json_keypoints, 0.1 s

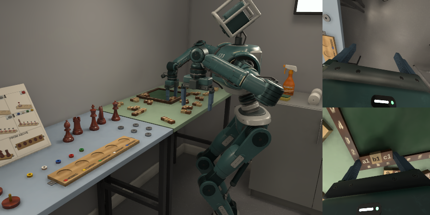R 380 -301 833, -1 1 -100, -48 -88 0, 94. L 266 439 1013, 0 1 -100, -86 50 0, 110. Base. Camera 353 1590 1373, 5 -95 -31, -100 -6 2
{"right": {"points": [380.7, -301.5, 953.1, 407.5, -250.7, 833.3, 352.6, -350.9, 833.0]}, "left": {"points": [265.7, 437.7, 1132.8, 209.4, 471.2, 1013.0, 321.8, 405.9, 1012.5]}, "base": [0.0, 0.0, 0.000]}

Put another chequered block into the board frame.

{"right": {"points": [380.8, -301.6, 956.7, 409.8, -246.9, 836.9, 350.4, -354.9, 836.5]}, "base": [-0.1, -0.1, 0.000]}
